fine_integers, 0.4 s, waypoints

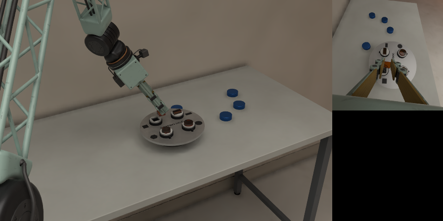R 834 -114 132, 27 -45 -85, -86 -51 -1, 24. Base. Camera -280 -337 787, 85 15 -51, 15 -99 -4
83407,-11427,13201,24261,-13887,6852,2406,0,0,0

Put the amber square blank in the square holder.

83567,-9241,11762,24896,-13150,6675,2056,7,-2,0
